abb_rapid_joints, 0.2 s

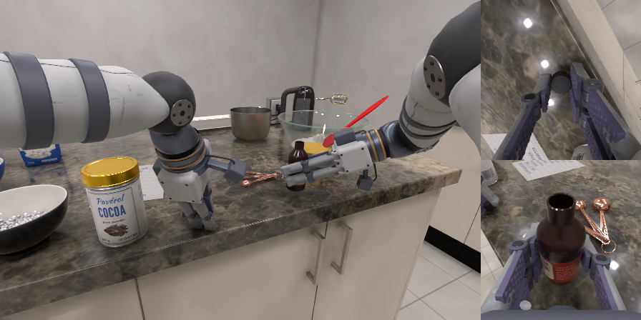R joints 156 12 -43 81 89 -88 -125, 547 -329 63, 58 70 -42, 77 -63 1, 38. L joints 145 -6 67 65 -62 -61 121, 516 -121 25, 34 -24 -91, -74 52 -42, 22. Torso joints 377. Camera 151 -36 274, 86 -36 -37, -39 -92 0
T_ROB_R: MoveAbsJ [155.6,12.2,-42.9,81.4,88.7,-88.4,-125.1], vmax, fine, tool0;
T_ROB_R: g_MoveTo 38.5;
T_ROB_L: MoveAbsJ [144.7,-6.1,67.3,64.9,-62.1,-61.2,120.8], vmax, fine, tool0;
T_ROB_L: g_MoveTo 21.7;
Set_torso [377.4];

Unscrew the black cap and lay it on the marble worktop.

T_ROB_R: MoveAbsJ [154.7,12.8,-42.3,82.1,89.1,-87.5,-126.3], vmax, fine, tool0;
T_ROB_R: g_MoveTo 22.1;
T_ROB_L: MoveAbsJ [144.8,-6.0,67.3,65.0,-62.0,-61.2,120.8], vmax, fine, tool0;
T_ROB_L: g_MoveTo 39.9;
